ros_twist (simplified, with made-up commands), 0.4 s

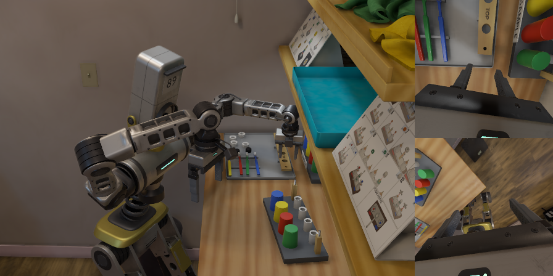R 367 -167 1230, 0 0 -100, 0 -100 0, 110. L 308 577 952, -6 17 -98, 94 35 0, 51. Base. Camera 936 -1092 1932, -47 76 -46, 85 52 -1

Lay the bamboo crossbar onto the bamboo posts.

right_twist: {linear: {x: 0.000, y: 0.000, z: 0.000}, angular: {x: 0.00, y: 0.00, z: 0.00}}
right_gripper: {position: 0.110}
left_twist: {linear: {x: -0.116, y: 0.212, z: -0.022}, angular: {x: -0.19, y: -0.08, z: 0.19}}
left_gripper: {position: 0.051}
cmd_vel: {linear: {x: 0.000, y: 0.000}, angular: {z: 0.000}}
